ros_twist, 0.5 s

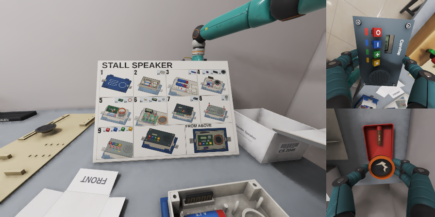R 463 -615 149, 0 0 -100, 76 -65 0, 49, tips 0 -34 145, 12 33 146, -12 33 147. L 335 269 134, 0 1 -100, 99 -17 0, 97, tips 0 58 145, 12 -56 147, -12 -56 147. Base. Head -46 22. Camera 173 -67 253, 64 -67 -37, -72 -69 0

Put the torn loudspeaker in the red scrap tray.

right_twist: {linear: {x: -0.003, y: 0.001, z: -0.084}, angular: {x: 0.00, y: 0.00, z: 0.00}}
right_gripper: {position: 0.034}
right_thumb: {thumb_x: 0.000, thumb_y: 0.000, thumb_z: 0.000}
right_index: {index_x: 0.000, index_y: 0.000, index_z: 0.000}
right_middle: {middle_x: 0.000, middle_y: 0.000, middle_z: 0.000}
left_twist: {linear: {x: 0.000, y: 0.000, z: 0.000}, angular: {x: 0.00, y: 0.00, z: 0.00}}
left_gripper: {position: 0.082}
left_thumb: {thumb_x: 0.000, thumb_y: 0.000, thumb_z: 0.000}
left_index: {index_x: 0.000, index_y: 0.000, index_z: 0.000}
left_middle: {middle_x: 0.000, middle_y: 0.000, middle_z: 0.000}
cmd_vel: {linear: {x: 0.000, y: 0.000}, angular: {z: 0.000}}
head: {pan: 0.00, tilt: 0.00}
